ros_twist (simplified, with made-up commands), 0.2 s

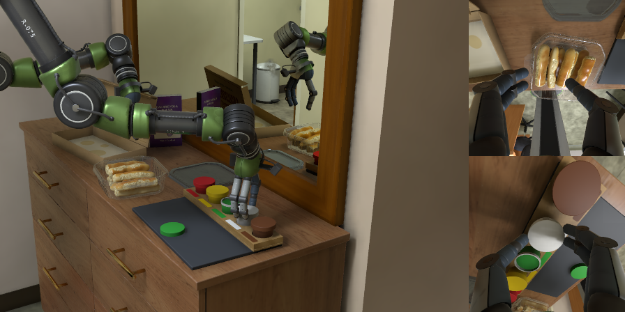R 550 -498 968, -3 -1 -100, -89 -46 3, 53, tips 0 -37 146, 12 33 147, -12 33 147. L 504 -33 1052, -1 -4 -100, -19 -98 4, 58, tips 0 38 146, 12 -37 146, -12 -37 147. Base. Camera -336 -1530 1588, 60 73 -34, 78 -63 2

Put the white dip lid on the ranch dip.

right_twist: {linear: {x: 0.000, y: 0.000, z: 0.000}, angular: {x: 0.00, y: 0.00, z: 0.00}}
right_gripper: {position: 0.039}
right_thumb: {thumb_x: 0.000, thumb_y: 0.000, thumb_z: 0.000}
right_index: {index_x: 0.000, index_y: 0.000, index_z: 0.000}
right_middle: {middle_x: 0.000, middle_y: 0.000, middle_z: 0.000}
left_twist: {linear: {x: 0.000, y: 0.000, z: 0.000}, angular: {x: 0.00, y: 0.00, z: 0.00}}
left_gripper: {position: 0.058}
left_thumb: {thumb_x: 0.000, thumb_y: 0.000, thumb_z: 0.000}
left_index: {index_x: 0.000, index_y: 0.000, index_z: 0.000}
left_middle: {middle_x: 0.000, middle_y: 0.000, middle_z: 0.000}
cmd_vel: {linear: {x: 0.000, y: 0.000}, angular: {z: 0.00}}
